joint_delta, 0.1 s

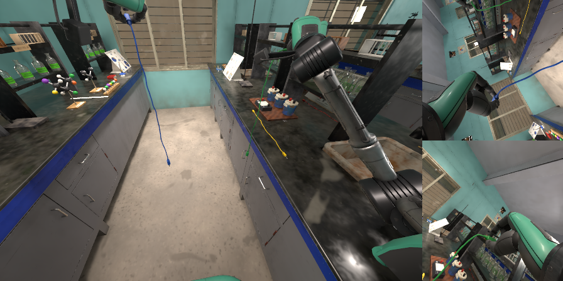R joints 48 45 -20 119 -10 -72 44, 579 -331 506, 79 -39 -47, 44 -16 88, 1, tips 16 35 124, 17 57 125, 7 45 63, -11 43 56, -22 42 51. L joints 87 34 -42 101 47 -76 -45, 586 128 572, 88 32 -34, -34 94 0, 1, tips 15 -35 124, 16 -58 125, 7 -45 64, -10 -42 57, -22 -42 52. Torso joints 369. Base. Head -8 38. Camera 96 -12 558, 77 -11 -63, -14 -99 0

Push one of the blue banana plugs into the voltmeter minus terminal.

R523510517468518506481499t503515495i502485494m500500500r500500500l501499501 L500500500500500500500499t501493498i501507498m500500499r500500500l501500500
